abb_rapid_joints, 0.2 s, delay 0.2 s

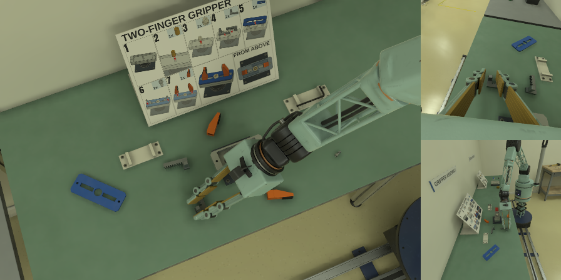R joints -24 53 105 -51 -28 -156, 865 508 46, 41 59 -70, 82 -57 0, 34. Torso joints 164. Base. Camera 680 740 1244, 20 -31 -93, -85 -52 -1
MoveAbsJ [-24.0,52.5,105.1,-51.2,-28.3,-155.5], vmax, fine, tool0;
g_MoveTo 33.7;
Set_torso [164.0];
Set_base [0.0,0.0,0.0];

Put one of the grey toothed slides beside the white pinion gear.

MoveAbsJ [-24.1,52.8,104.9,-50.5,-28.3,-156.0], vmax, fine, tool0;
